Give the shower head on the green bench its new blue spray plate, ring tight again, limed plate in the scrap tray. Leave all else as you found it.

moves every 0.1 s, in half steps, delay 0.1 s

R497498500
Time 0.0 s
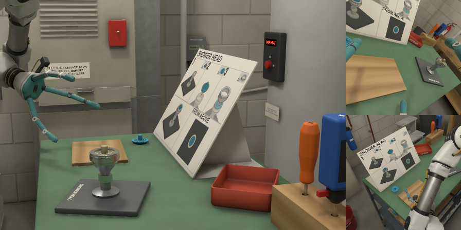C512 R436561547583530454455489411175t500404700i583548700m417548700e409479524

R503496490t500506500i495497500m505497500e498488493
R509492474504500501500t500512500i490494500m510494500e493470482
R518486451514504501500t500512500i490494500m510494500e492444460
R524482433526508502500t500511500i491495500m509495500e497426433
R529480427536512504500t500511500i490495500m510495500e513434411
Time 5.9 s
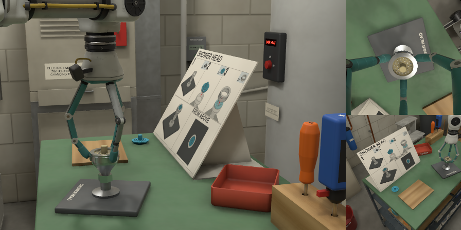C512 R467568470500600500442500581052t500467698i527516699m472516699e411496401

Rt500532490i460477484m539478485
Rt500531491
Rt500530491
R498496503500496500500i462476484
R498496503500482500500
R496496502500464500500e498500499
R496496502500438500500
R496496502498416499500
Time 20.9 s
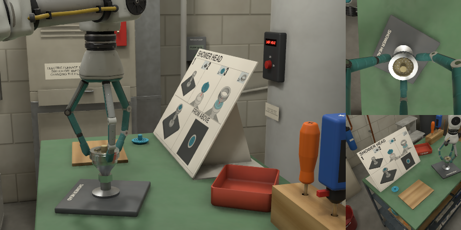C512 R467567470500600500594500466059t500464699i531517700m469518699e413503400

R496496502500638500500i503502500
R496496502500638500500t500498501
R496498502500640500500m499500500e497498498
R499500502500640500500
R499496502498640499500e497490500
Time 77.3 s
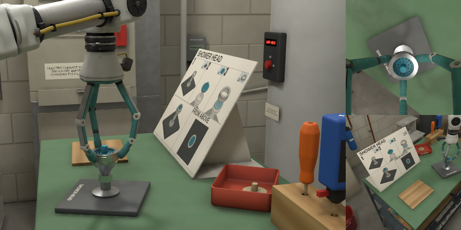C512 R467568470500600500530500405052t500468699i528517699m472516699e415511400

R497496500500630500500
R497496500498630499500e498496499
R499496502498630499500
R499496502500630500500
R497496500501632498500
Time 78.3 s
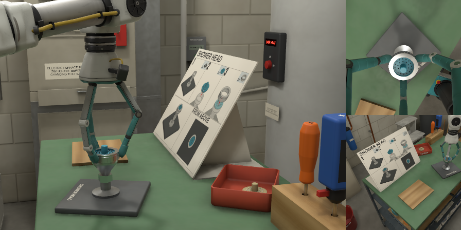C512 R467568470500600500400500508052t500468699i528517699m472516699e414510400

R496496502500630500500
R496496502500630500500
R496496502500618500500
R497496500500606500500
R496496502500590500500
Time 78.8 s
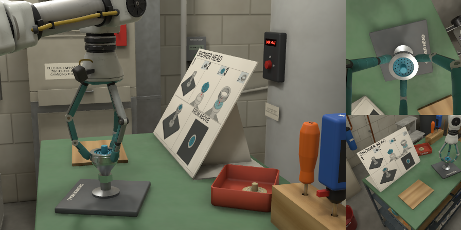C512 R467568470500600500441500581052t500468699i528517699m472516699e414509400

R496496502500578500500e498496499
R496496502500566500500
R496496502500558500500
R496496502500552500500
R496496502500550500500
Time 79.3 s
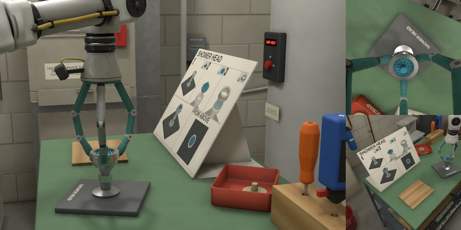C512 R467568470500600500499500600052t500468699i529516699m473517699e414508400

R496496502500546500500i467484489m529479489
R496496502500542500500
R496496502500532500500i466486489m527477489
R496496502500524500500
R496496502500498500500
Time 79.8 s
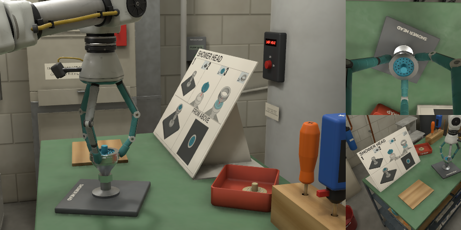C512 R467568470500600500528500596052t500468699i529514699m474519699e414509400

Ri465489489m526474489
hold
Ri466489489m526473489
hold
Rt500520495i472489492m525480492
Rt500508498i488496497m510490497
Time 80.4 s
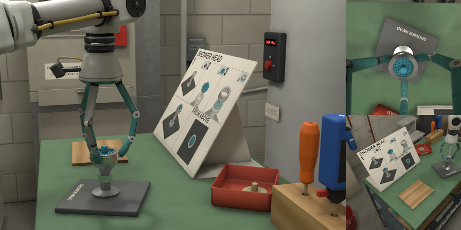C512 R466568470500600500525500597052t500468699i528514699m472518699e414509400

R500496500500500500500t500499500i501500500m500501500
R499496502500498500500t500499500i501501500m499500500
Rt500499500i501501500m498500500
R497484500498498499500t500498500i500501500m498500500
R497470500t500496500i503503500m496502500
R496454502501496496500t500490500i509507500m491504500
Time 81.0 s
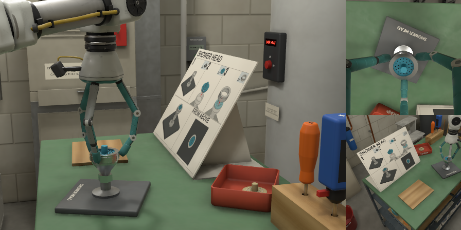C512 R467566470500600500524500597060t500464699i532517699m469520699e414508400

R492448501502494491500t500490501i509507500m491504500
R482446501500490483500
R470450500497484473500i502501500
R463454500498480466500m499500500
R460458500497478463500
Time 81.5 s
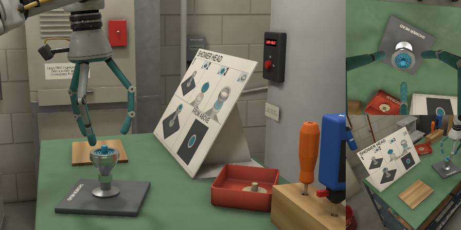C512 R464556470514599500515497599080t500454700i541523699m461524699e409506396

R458460499496478462500
R457460501496478462500
R457462501493478462500
R457462501493480462500
R456464500492480464500
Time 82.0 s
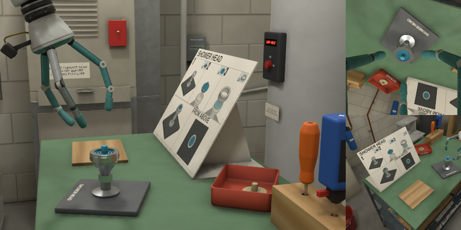C512 R457547470542591501498499600080t500454700i541523699m461523699e401507389

R454462501492480464500
R456468500491484471500
R460474500493490480500
R472486501
hold
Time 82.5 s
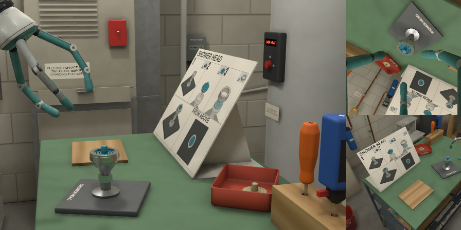C512 R450541469559581502488506599080t500454700i541523699m461523699e395508385

hold
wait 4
R498496503
hold
hold
hold
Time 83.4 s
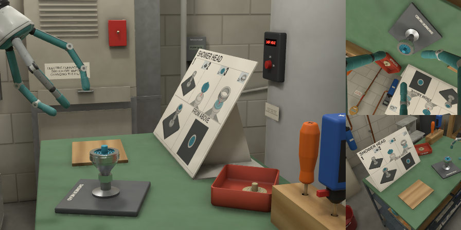C512 R450540470559581502488506599080t500454700i541523699m461523699e395508385

hold
hold
hold
hold
hold
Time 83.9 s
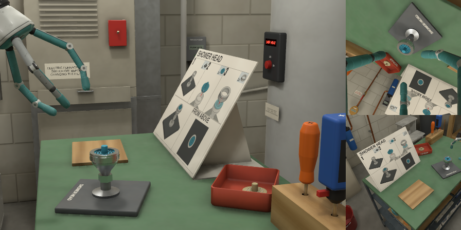C512 R450540470559581502488506599080t500454700i541523699m461523699e395508385

hold
hold
hold
hold
hold
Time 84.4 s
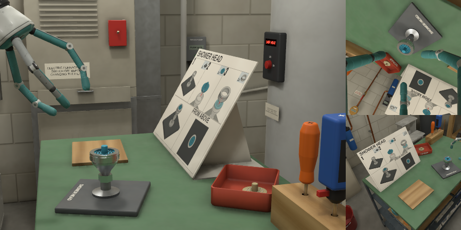C512 R450540470559581502488506599080t500454700i541523699m461523699e395508385

done
